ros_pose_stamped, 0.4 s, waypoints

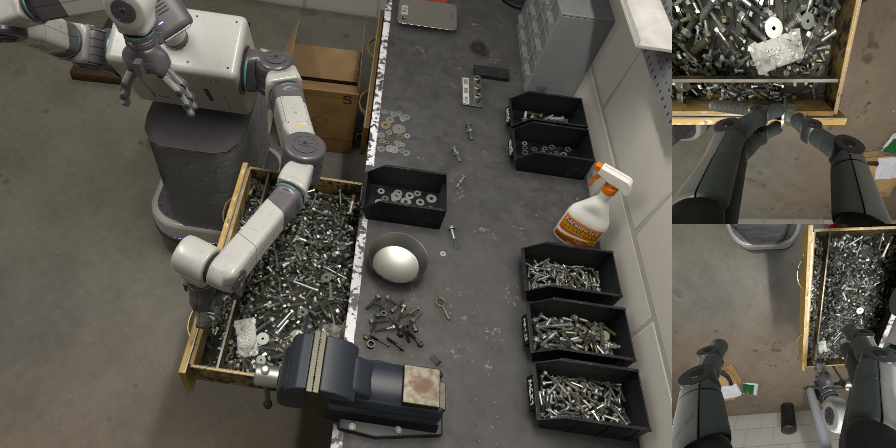R 495 68 471, 4 5 -100, -1 100 5, 126, tips 0 -73 146, 12 72 147, -12 72 147. L 815 231 154, -1 1 -100, 100 -5 -1, 7, tips 0 16 145, 12 -7 146, -12 -8 147. Camera 1351 498 1297, -59 -1 -81, -12 99 8
right_pose: {position: {x: 0.4952, y: 0.0679, z: 0.4708}, orientation: {x: -0.005, y: 1.000, z: 0.024, w: 0.019}}
right_gripper: {position: 0.1261}
right_thumb: {thumb_x: 0.0000, thumb_y: -0.0731, thumb_z: 0.1458}
right_index: {index_x: 0.0115, index_y: 0.0723, index_z: 0.1469}
right_middle: {middle_x: -0.0115, middle_y: 0.0723, middle_z: 0.1469}
left_pose: {position: {x: 0.8154, y: 0.2314, z: 0.1540}, orientation: {x: -0.726, y: -0.687, z: 0.000, w: 0.006}}
left_gripper: {position: 0.0067}
left_thumb: {thumb_x: 0.0000, thumb_y: 0.0160, thumb_z: 0.1449}
left_index: {index_x: 0.0115, index_y: -0.0074, index_z: 0.1462}
left_middle: {middle_x: -0.0115, middle_y: -0.0082, middle_z: 0.1470}

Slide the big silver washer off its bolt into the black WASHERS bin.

right_pose: {position: {x: 0.5324, y: 0.0977, z: 0.4094}, orientation: {x: -0.031, y: 0.985, z: 0.126, w: 0.112}}
right_gripper: {position: 0.0973}
right_thumb: {thumb_x: 0.0000, thumb_y: -0.0583, thumb_z: 0.1454}
right_index: {index_x: 0.0115, index_y: 0.0535, index_z: 0.1466}
right_middle: {middle_x: -0.0115, middle_y: 0.0535, middle_z: 0.1466}
left_pose: {position: {x: 0.7742, y: 0.2309, z: 0.1981}, orientation: {x: -0.740, y: -0.661, z: 0.036, w: -0.116}}
left_gripper: {position: 0.0000}
left_thumb: {thumb_x: 0.0000, thumb_y: -0.0122, thumb_z: 0.1308}
left_index: {index_x: 0.0115, index_y: 0.0165, index_z: 0.1313}
left_middle: {middle_x: -0.0115, middle_y: 0.0197, middle_z: 0.1310}
